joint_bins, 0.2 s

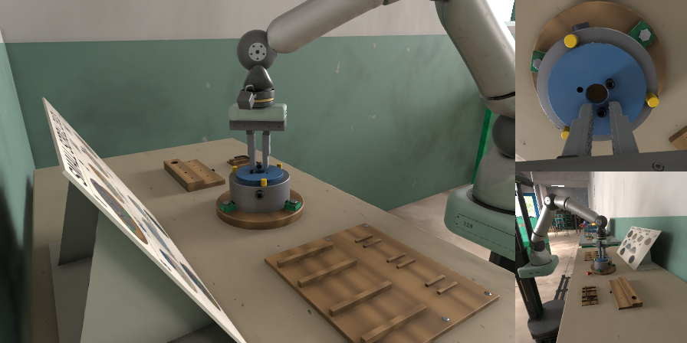R joints 27 31 -1 86 1 63 -78, 541 -262 102, 0 0 -100, 77 -64 0, 16. Torso joints 451. Camera 905 367 348, -47 -82 -35, -86 50 -2

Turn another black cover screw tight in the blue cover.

139 128 144 129 119 127 46 37 128
